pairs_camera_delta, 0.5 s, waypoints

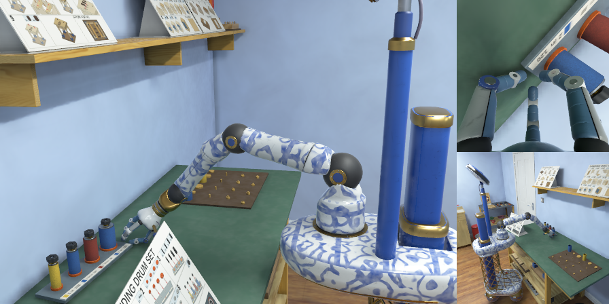R -363 309 1629, -74 65 14, -66 -71 -25, 24, tips 0 -21 146, 17 10 146, -17 10 146. Base. Camera 772, -3 -96 -28

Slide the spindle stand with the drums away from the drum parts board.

position x=-17 y=+6 z=-21 rotation rx=+0.0 ry=+0.0 rz=+0.1 grip=+1 thumb thumb_x=+0 thumb_y=+0 thumb_z=+0 index index_x=+0 index_y=+0 index_z=+0 middle middle_x=+0 middle_y=+0 middle_z=+0 | base forward=+0 left=+0 turn_left=-0.2
